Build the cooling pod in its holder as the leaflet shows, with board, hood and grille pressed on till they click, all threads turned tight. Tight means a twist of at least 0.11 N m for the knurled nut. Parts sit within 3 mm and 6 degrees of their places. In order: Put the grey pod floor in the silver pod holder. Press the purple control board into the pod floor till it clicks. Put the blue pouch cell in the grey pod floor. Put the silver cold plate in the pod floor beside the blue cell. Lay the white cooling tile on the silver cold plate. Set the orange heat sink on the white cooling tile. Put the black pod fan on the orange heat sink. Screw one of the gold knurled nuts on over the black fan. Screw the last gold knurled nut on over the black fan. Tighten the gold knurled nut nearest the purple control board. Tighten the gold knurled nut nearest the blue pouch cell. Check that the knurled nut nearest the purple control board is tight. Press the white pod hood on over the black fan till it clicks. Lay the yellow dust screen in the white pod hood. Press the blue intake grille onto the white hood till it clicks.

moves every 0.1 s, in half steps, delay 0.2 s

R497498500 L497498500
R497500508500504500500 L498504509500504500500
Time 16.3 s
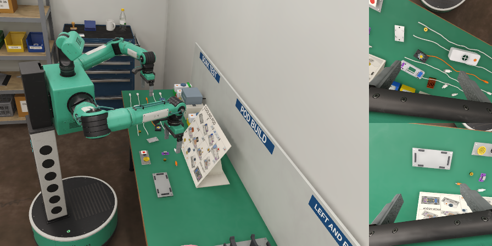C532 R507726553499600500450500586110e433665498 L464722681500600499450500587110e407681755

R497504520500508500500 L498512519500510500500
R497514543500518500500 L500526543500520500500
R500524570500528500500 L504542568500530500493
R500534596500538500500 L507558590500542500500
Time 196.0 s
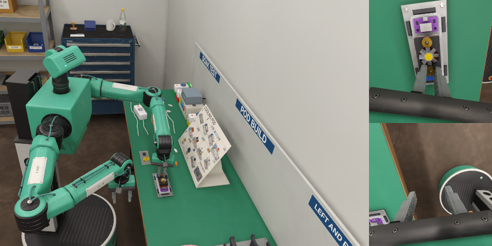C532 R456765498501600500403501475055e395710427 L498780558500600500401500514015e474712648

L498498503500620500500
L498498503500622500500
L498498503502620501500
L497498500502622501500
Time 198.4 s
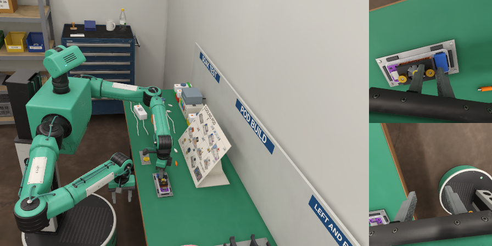C532 R456765498501600500403501475055e395710427 L498780558500600500507500600024e474711648

L499500502500378500500
L499498502500378500500
L500498503500380500500
L499500504501380498500
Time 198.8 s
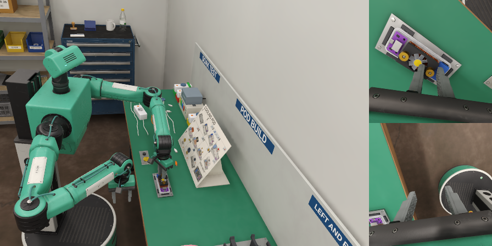C532 R456765498501600500403501475055e395710427 L498780557500600500427500569023e474712648

L498500503501400498500
L498498503498426499500
L499498502498458499500
L499498502500484500477
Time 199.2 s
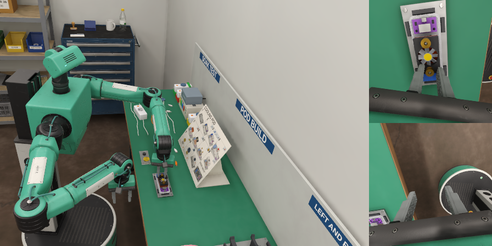C532 R456765498501600500403501475055e395710427 L498780558500600500400500498023e474713648

hold
hold
hold
L499498502500502500500
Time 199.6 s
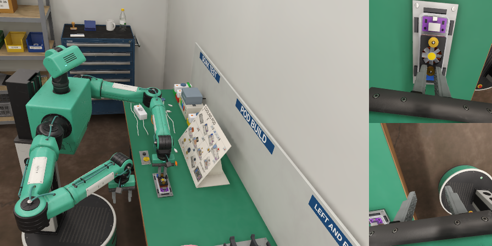C532 R456765498501600500403501475055e395710427 L498780558500600500401500485015e474713648

L499498502500520500500
L497498500500542500500
L496498502500574500500
L496498502500604500500
L497498500500618500500
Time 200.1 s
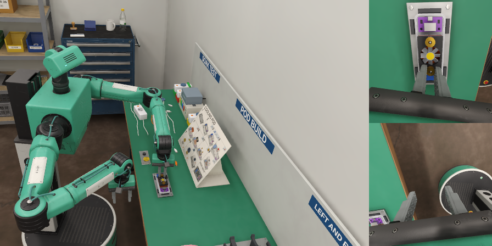C532 R456765498501600500403501475055e395710427 L498780558500600500400500499015e474713648

L497500500499622502500
L496500502500622503500
L496500502500622500500
L496498502500624500500
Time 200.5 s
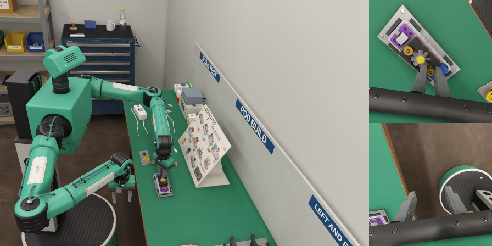C532 R456765498501600500403501475055e395710427 L498780558500600500430500571015e474712648

L496498502502624501500
L497498500502622501500
L496498502500622500500
L499498502500600500500
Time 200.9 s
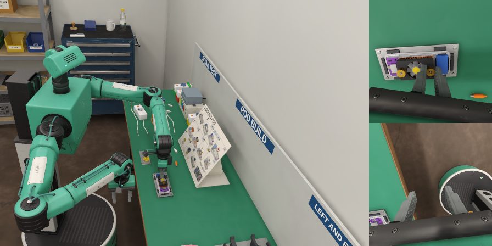C532 R456765498501600500403501475055e395710427 L498780558500600500510500600015e474712648

L499500502500574500500
L499500502500544500500
L497498500500518500500
hold
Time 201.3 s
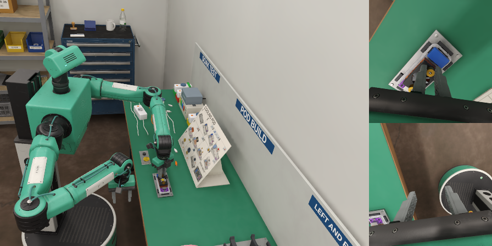C532 R456765498501600500403501475055e395710427 L498780558500600500573500569015e474712648

L496498502500502500500
hold
L499498502500500500511
hold
hold
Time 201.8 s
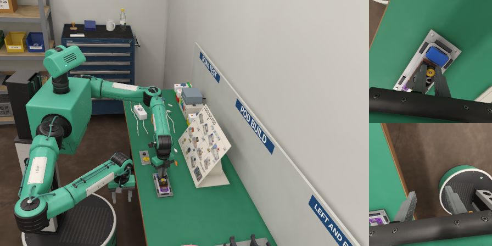C532 R456765498501600500403501475055e395710427 L498780558500600500578500562015e474711648

L498494503500482500500
L498488503500460500500
L499482502500428500500
L500480500500400500500
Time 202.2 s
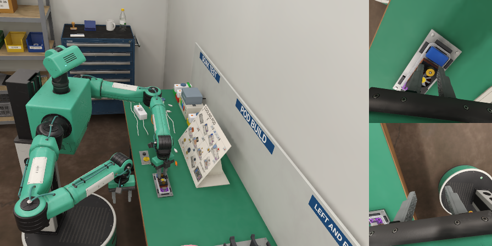C532 R456765498501600500403501475055e395710427 L498779558500600500575500566026e474711648

L501484496498386499500
L502492487500384497500
L504496475500382500500
L508498466500384500500e497498458
